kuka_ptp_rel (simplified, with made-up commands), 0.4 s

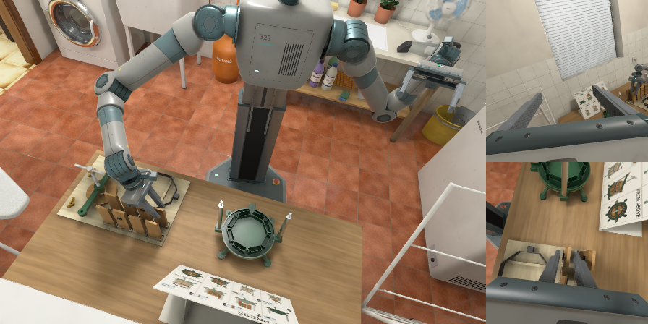R joints 24 54 -33 98 -105 77 -56, 539 -364 130, 8 37 -93, 98 -19 0, 34. L joints -11 37 85 143 -65 82 -16, 322 432 606, 87 -49 -7, -49 -86 -16, 128. Torso joints 881. Base. Camera 1039 -125 1148, -60 4 -80, -7 99 11

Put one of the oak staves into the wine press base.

R: PTP_REL {A1 0.10, A2 0.00, A3 0.01, A4 0.02, A5 0.11, A6 0.14, A7 0.07}
R: GRIP(0.0)
